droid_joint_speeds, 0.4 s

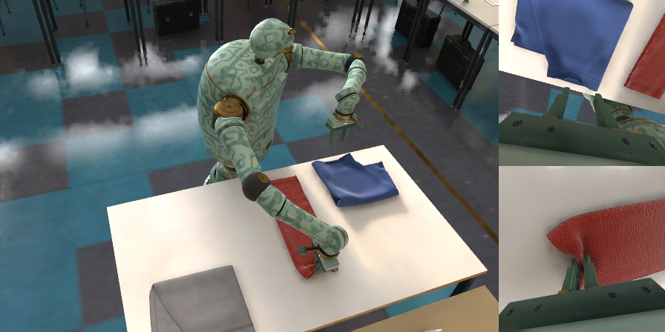R joints 92 50 -108 57 -98 89 -68, 542 -430 816, -14 15 -98, -69 69 20, 8. L joints 97 24 -84 110 129 -117 84, 425 58 970, 0 0 -100, -66 -75 0, 45. Torso joints 283. Base. Camera 659 -1346 2150, -29 65 -70, 90 44 4

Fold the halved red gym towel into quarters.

[0.10, 0.07, -0.02, 0.14, -0.04, 0.06, 0.05, 0.95, 0.00, 0.00, 0.00, 0.01, 0.00, 0.00, 0.00, 0.59, 0.000, 0.000, 0.000, 0.000]
